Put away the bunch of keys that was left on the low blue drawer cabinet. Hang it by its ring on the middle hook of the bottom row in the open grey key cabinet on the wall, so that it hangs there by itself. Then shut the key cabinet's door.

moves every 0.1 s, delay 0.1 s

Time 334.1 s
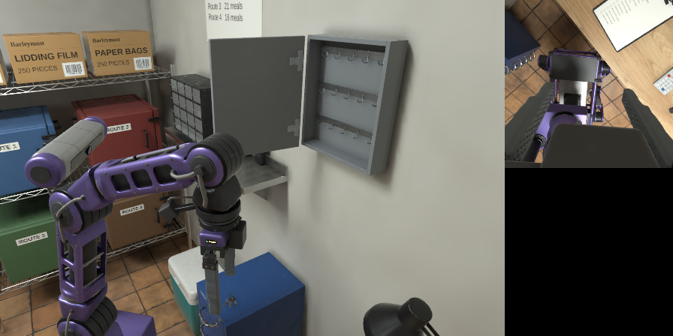C525 R489613364501600500480500402080e417588397

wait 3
Re498500495
hold
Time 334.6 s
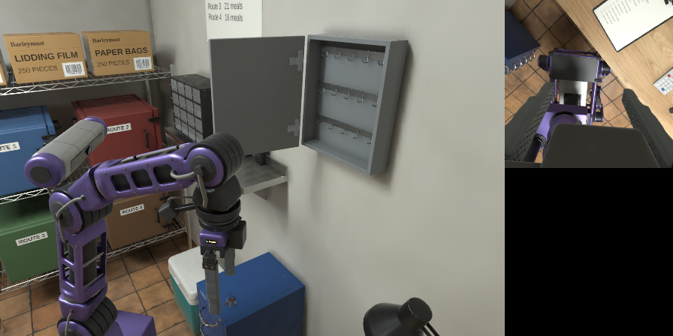C525 R489613364501600500480500402080e417588397

Re497500494
hold
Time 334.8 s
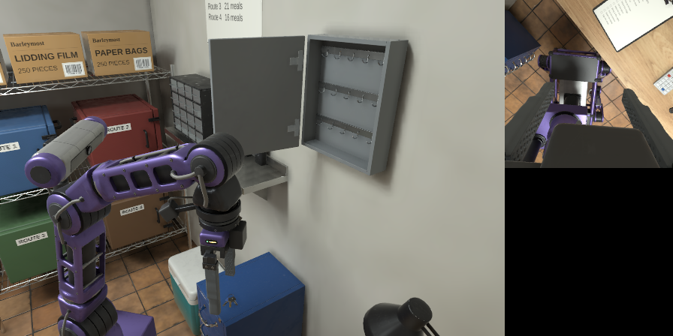C525 R489613364501600500480500402080e416588395

Re498500495
hold
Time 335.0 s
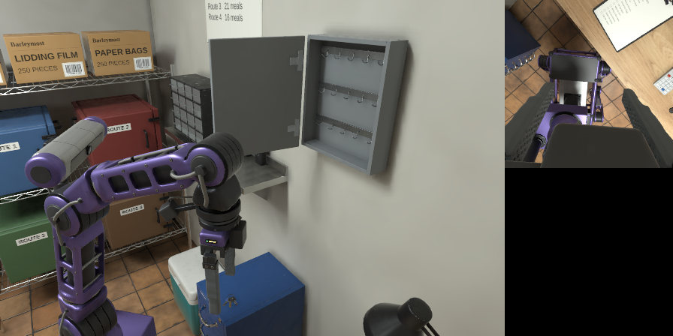C525 R489613364501600500480500402080e416588394

Re498500494
hold
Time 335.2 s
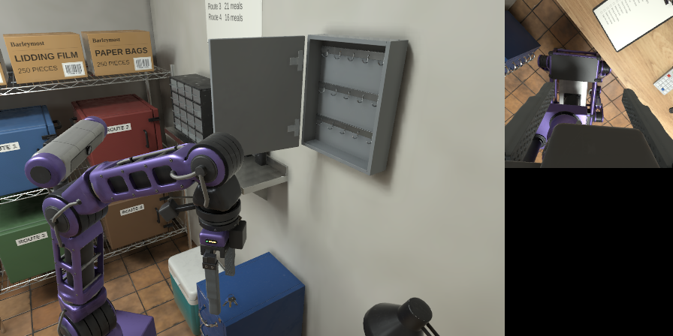C525 R489613364501600499480500402080e416588394

Re498500493
hold
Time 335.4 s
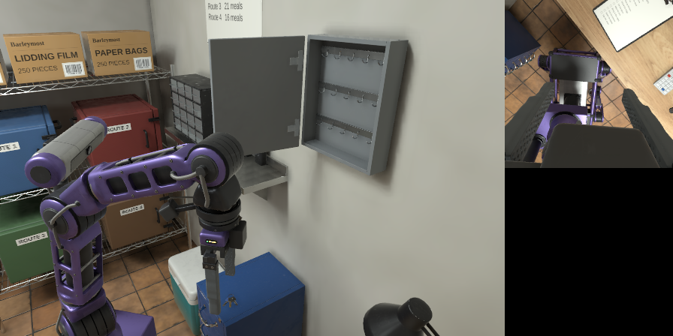C525 R489613364501600500480500402080e415588392

Re498501492
hold
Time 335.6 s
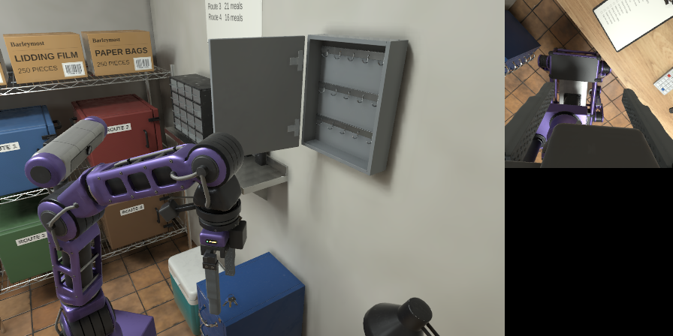C525 R489613364501600500480500402080e415588391

Re498501491
Re498501489
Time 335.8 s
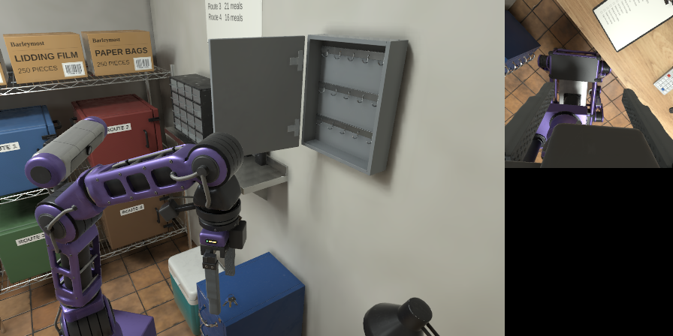C525 R489613364501600500480500402080e414588389

R500501500
R502504505500499500500e498500496
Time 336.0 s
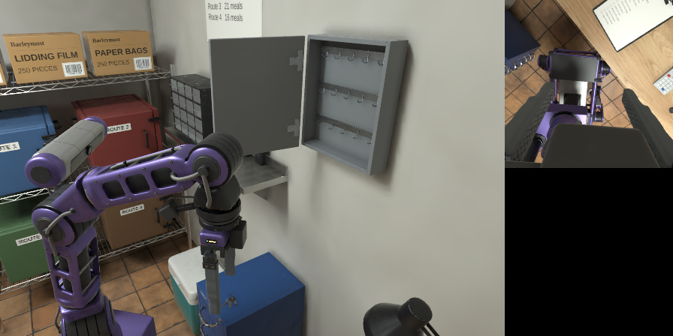C525 R489613364501600500480500402080e413589387

R505509510500498500500
R508518516500496500500
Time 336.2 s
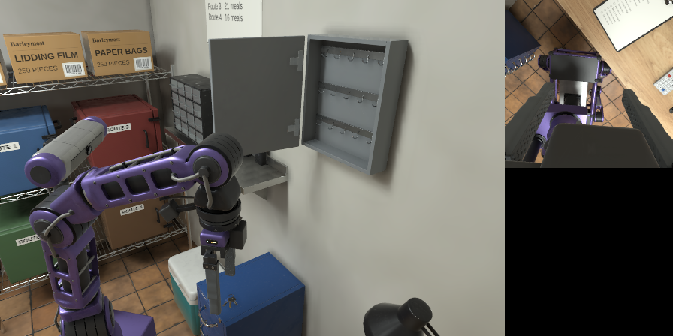C525 R490613365501600500481500402080e413589387

R511525526500494500500
R512530534500492500500
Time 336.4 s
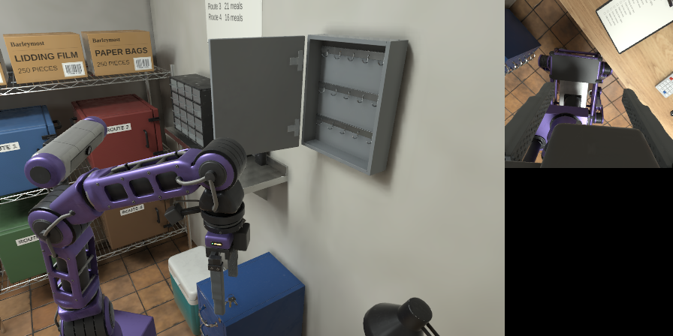C525 R492619370501600500484500401080e412588389

R513534539500492500500
R512535542500492500500
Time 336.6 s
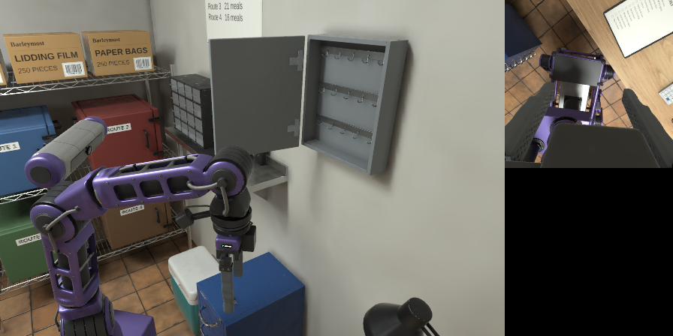C525 R494624375500600500489500401080e412588391

R510535543501491500500
R508534543501491500500
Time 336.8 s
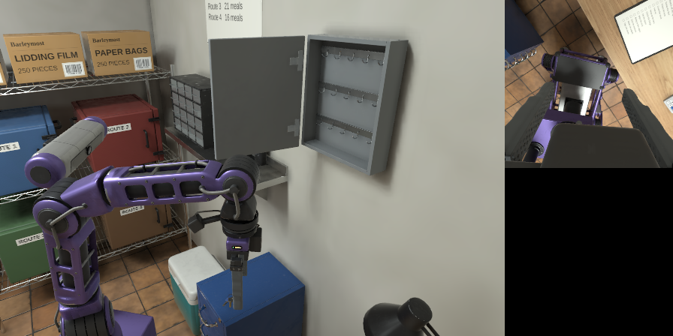C525 R497633386500600499497499400080e411587395

R507534544500491500500e502500501
R506534544500491500500e504501497
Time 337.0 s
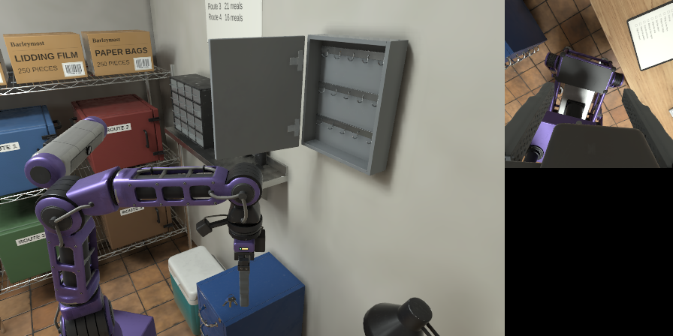C525 R499641396500600500504500400080e412587395

R504533544501492500500e507502495
R503533545500492500500e511502494
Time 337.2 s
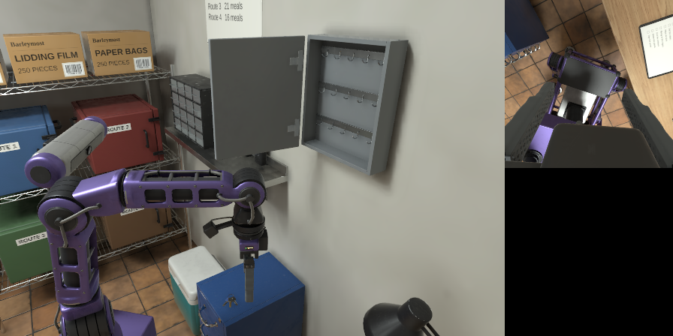C525 R500646403500600500509500400080e413587394

R502533545500491499500e515503493
R502533546501491499500
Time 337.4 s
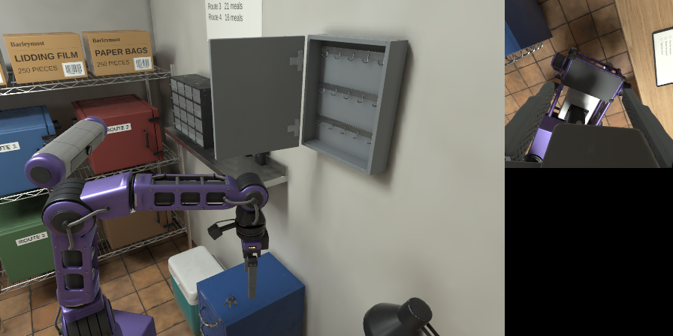C525 R500653413499600500514500401080e415588393

R501532545501491500500
R500533545500491500500
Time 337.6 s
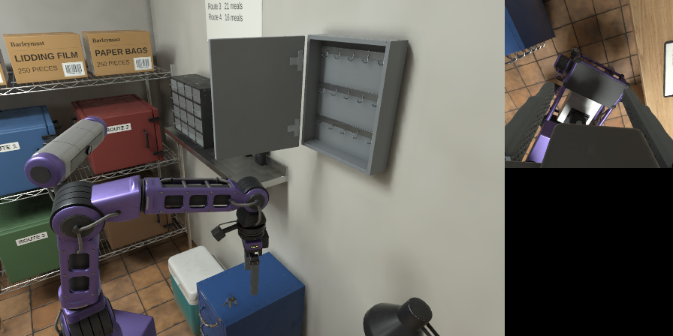C525 R501661423500600500521500402080e419589391

R499533545500492499500
R498532545500492499500
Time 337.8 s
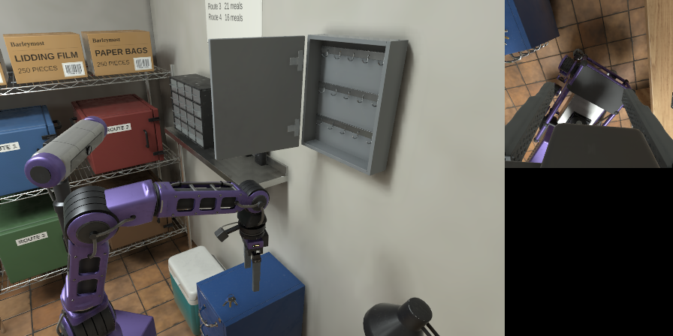C525 R501668433499600500528500404080e426591390

R498532545501491500500
R497534545501491500500
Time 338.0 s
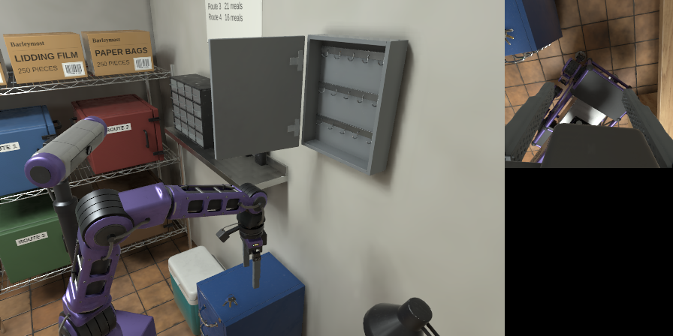C525 R500677445500600499535499406080e436595392

R495533544500491500500
R494533545500491500500e533518515
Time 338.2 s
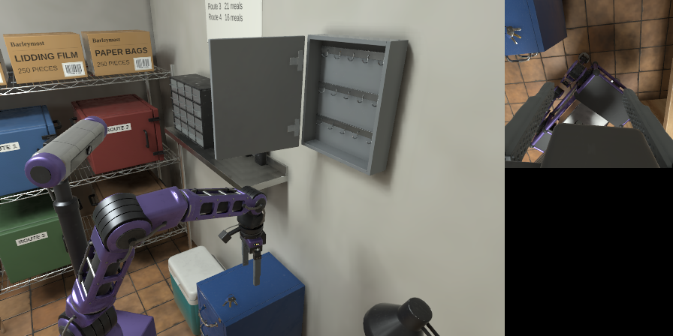C525 R500684455500600500541500409080e443598395

R495533544501492499497e532519518
R494535544501491499500
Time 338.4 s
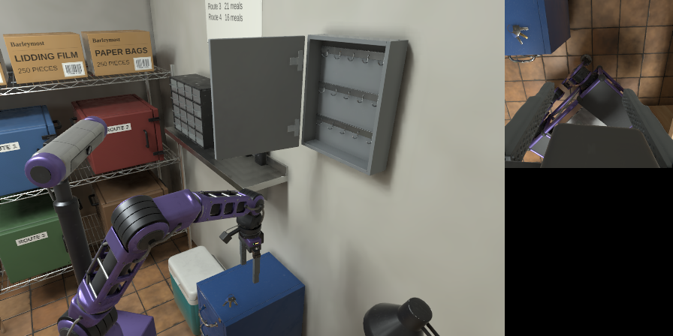C525 R499689462499600499546500411080e447600396

R493535543501491500500
R492535543500491500500
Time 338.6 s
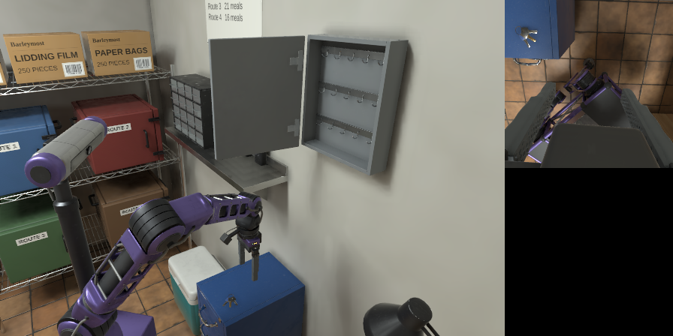C525 R497699474500600500553500415077e457607404

R491535542500492499500
R490536541501492499500
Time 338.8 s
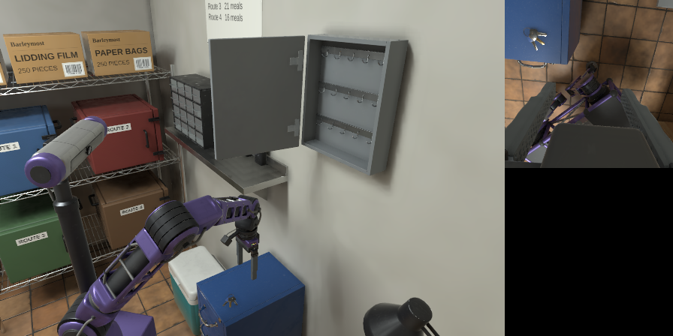C525 R496705481500600500557500418077e459609408

R490537539501491500497
R489539538500491500500e518530532
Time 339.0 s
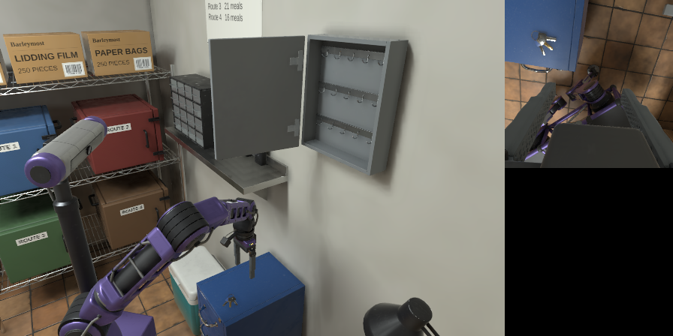C525 R493715492500600500563500423077e465617419

R487539537500491500500
R486541536501491500500
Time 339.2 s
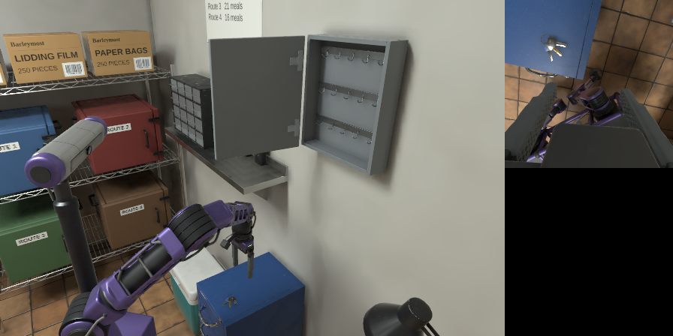C525 R491721498500600499567500426074e467621422

R486541533501492499500
R484544529501492499500
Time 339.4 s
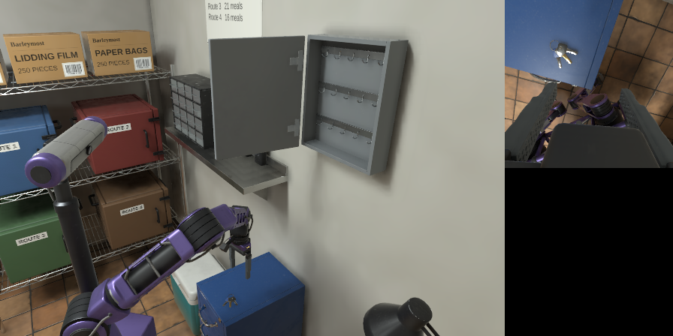C525 R488732508499600500573500432074e470630434

R483545525501492500500
R484542519501494500500e503528524
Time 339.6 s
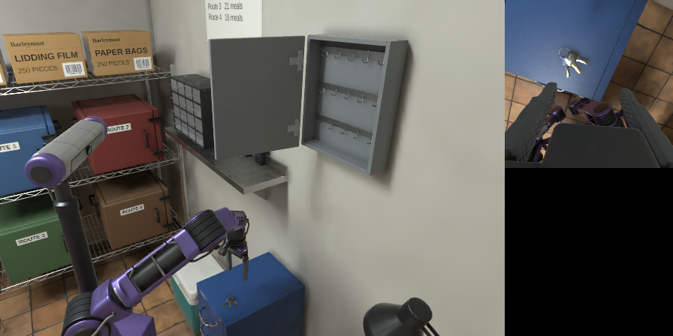C525 R485739512500600500576500435074e471633437

R485537514500496500500e502524519
R489526509e500516514
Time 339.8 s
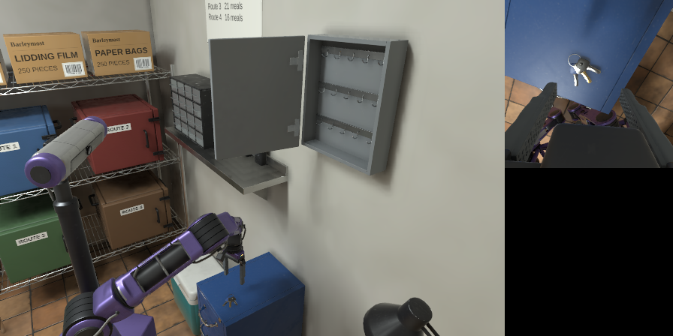C525 R481751518500600500579500439074e471642444

R493516505e499509508
R497507502e500505503
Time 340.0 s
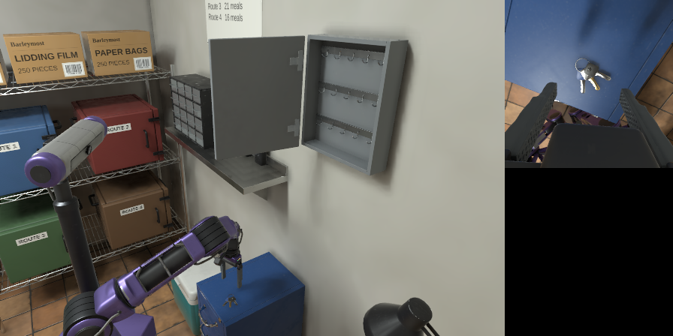C525 R479756519500600500580500440074e471645447

hold
hold
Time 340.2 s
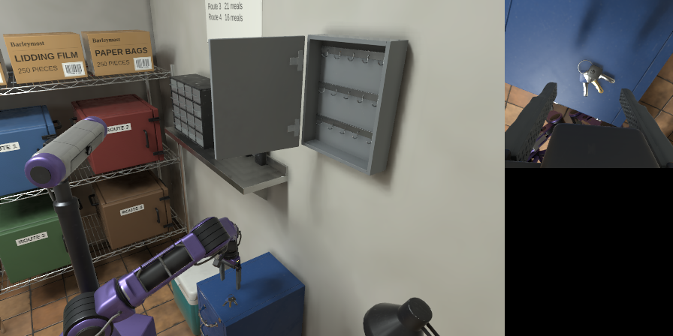C525 R478757520500600500580500440074e471645447

hold
R500505500
R500511500
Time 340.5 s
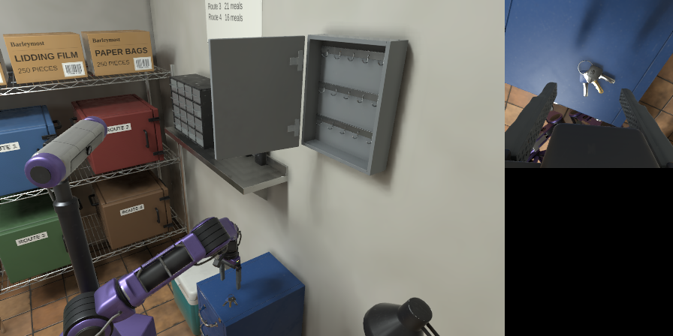C525 R478757520500600500580500440074e471645447

R501520501500499500500
R503527502
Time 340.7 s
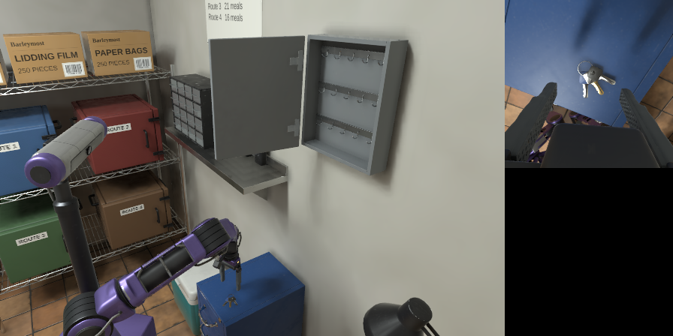C525 R478759520500600500580500440074e472646447

R503531502
R502530502
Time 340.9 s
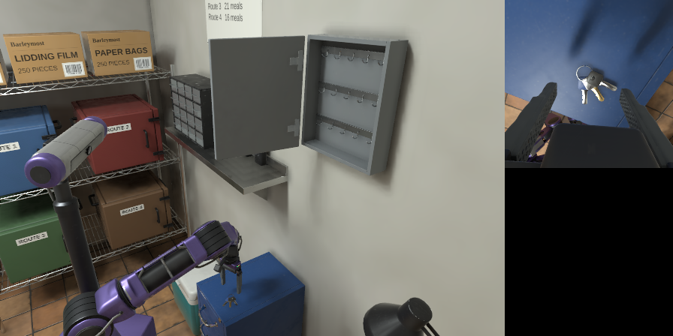C525 R479767520500600500581500441074e472653450

R501526501501499499500
R501520500
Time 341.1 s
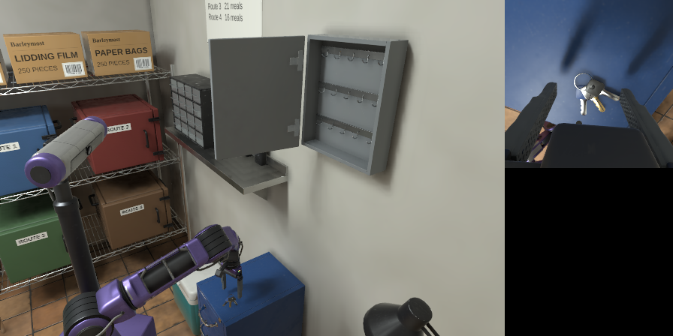C525 R479771520499600500580500441074e472655451

R500512500500500500500
R500507500
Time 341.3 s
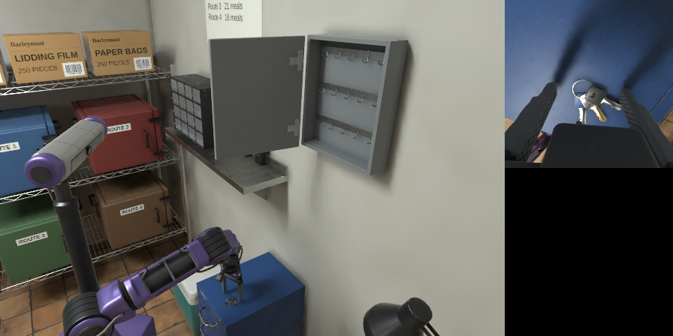C525 R479776521500600500581500441074e472657452

R500503500
hold
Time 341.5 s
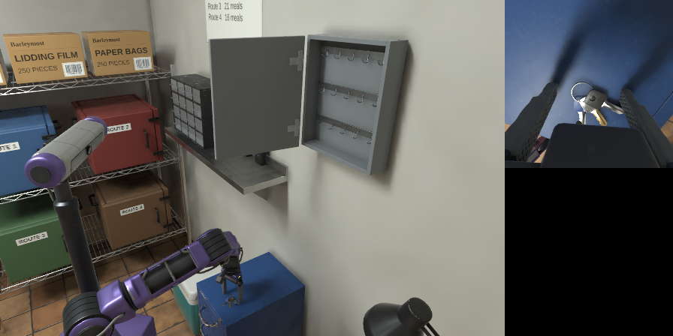C525 R479778521500600500581500441074e472659453

hold
R500501500500500500460
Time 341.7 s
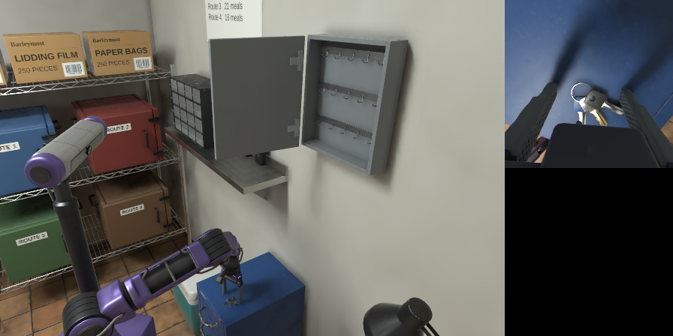C525 R479778521500600500581500441074e472659452

R500501500500500500460
R500501500500500500460
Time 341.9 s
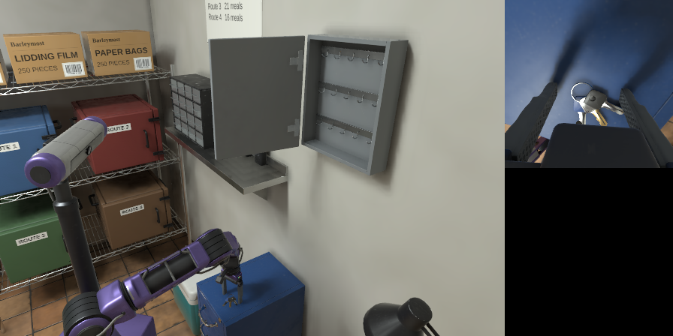C525 R479778520500600500581500441058e472659452

R500501500500500500460
R501501500500500500460
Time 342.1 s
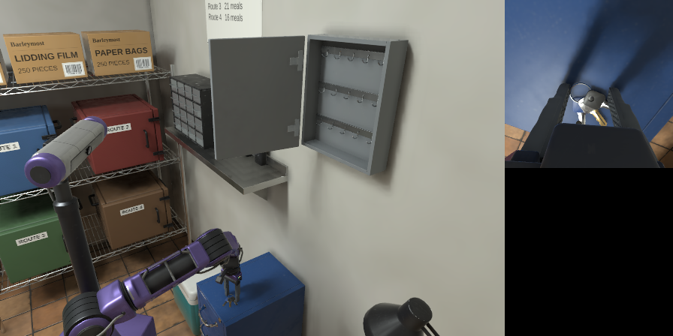C525 R479778521500600500581500441045e472659452

R501501500500500500490
R500501500500500500490
R500501500500500500490
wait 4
R500498500
R500493499e502497496
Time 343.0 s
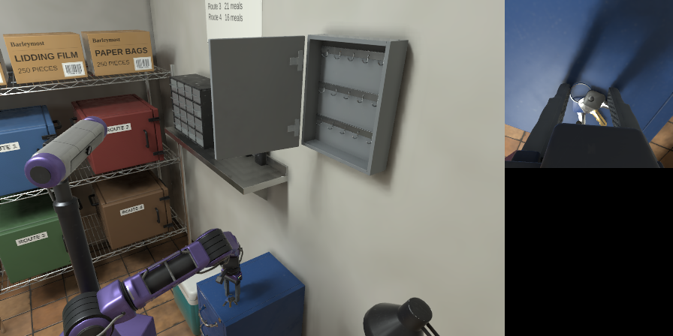C525 R479778521500600500581500441044e472659452

R501481499500501499500e501487493
R504469498501502498500
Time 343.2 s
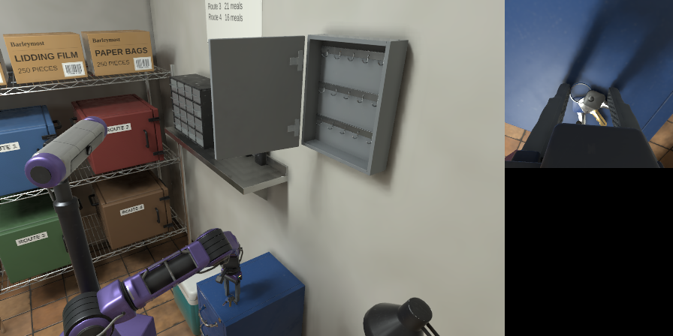C525 R479776520500600500581500441044e473656451

R506458498503503496500
R509451496505505493500
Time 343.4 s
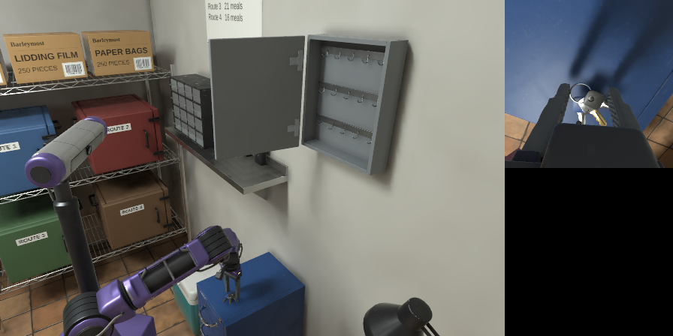C525 R480768520502600502580499440044e472649448

R512448494506507491500
R516449493508509490500e486453479
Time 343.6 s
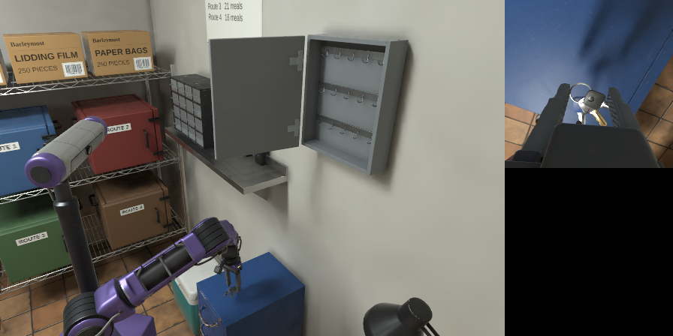C525 R483757519509599506577497436044e469637445

R519449492509509490500
R520449490509509490500
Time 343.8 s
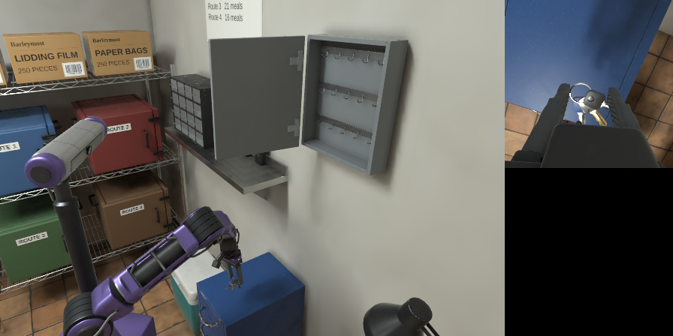C525 R486746517517598511572496431044e465628440

R522449490509509489500
R524450489510509489500
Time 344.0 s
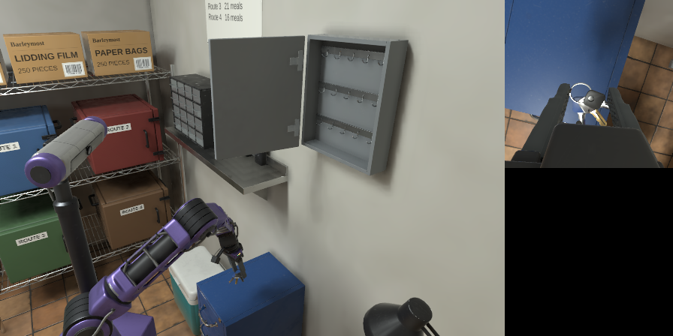C525 R489738516523596515568495427044e463623437

R524451488510508490500e476466476
R525450487511508491500
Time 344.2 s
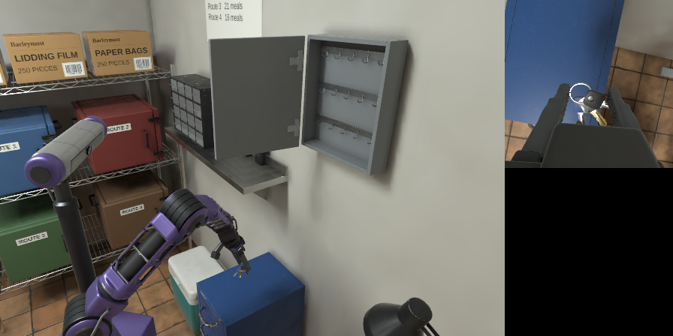C525 R496724513534591522562496421044e454610430

R526452487511508491500
R527452487511508491500
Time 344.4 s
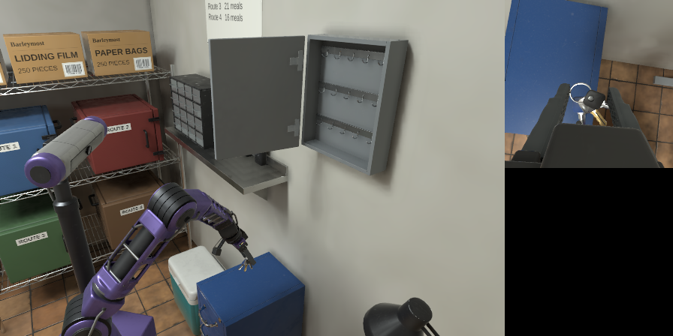C525 R500716511540588526558498419044e452607427

R527451487512508491500
R527451487513507491500
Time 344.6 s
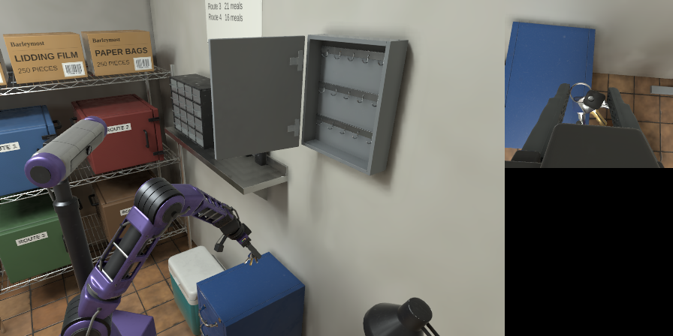C525 R505705508547583531553501415044e446602423

R526452488512507491500
R527451488512507491500
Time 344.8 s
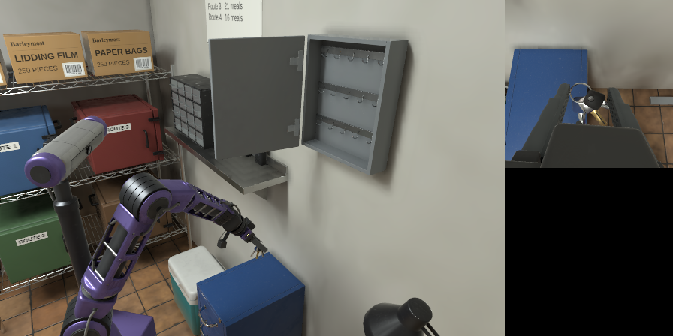C525 R513692504556574537548507412044e436595418

R527451488513506492500
R527451487514506492500
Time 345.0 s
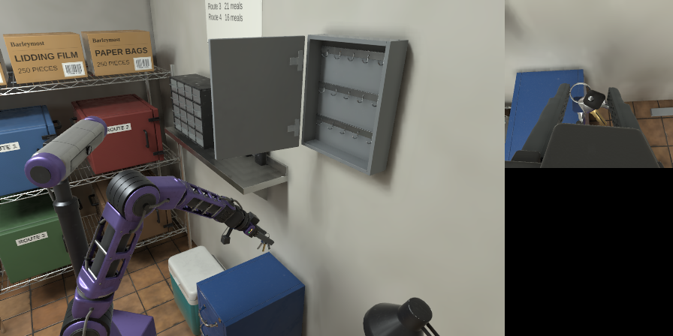C525 R518681502562567540544512411044e431593416

R528450488514506492500
R526449489514505492500
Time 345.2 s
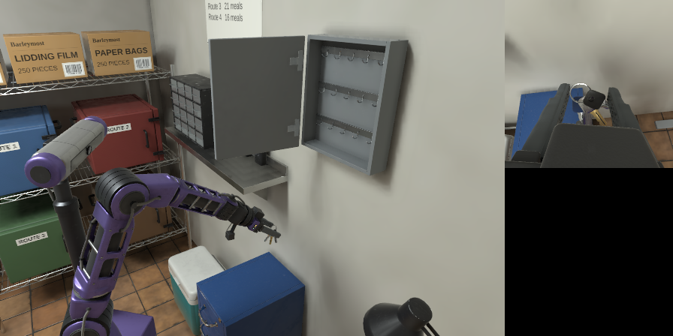C525 R523674499566561543542517411044e429592415

R526449490514504492500
R526448490515504492500
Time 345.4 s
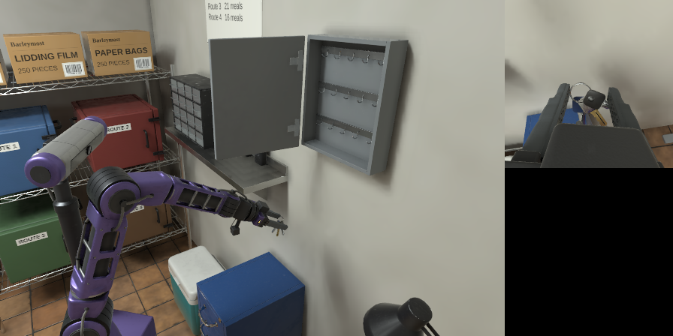C525 R530660496572550547539526412044e424590412

R526448491515504492500
R524447494515504492500
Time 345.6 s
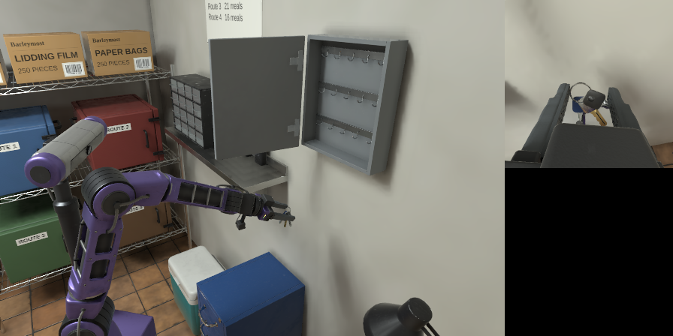C525 R534652495576543549538531413044e424590410

R523446496515503493500e514504475
R521446497515502493500e520507470
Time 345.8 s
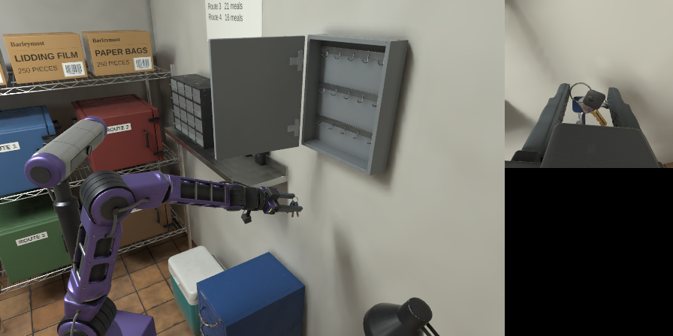C525 R539640493579533551538539416044e426590406

R521445497516502492500e525511468
R518445500515502492500e529515470
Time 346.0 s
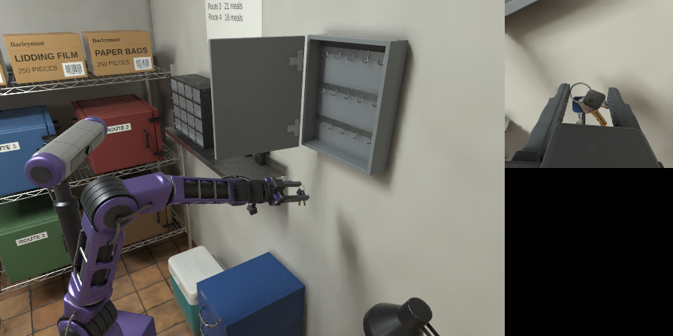C525 R545626492582521553539547421044e432592397

R515449501514501493500e530517473
R512457502512500494500e529517478
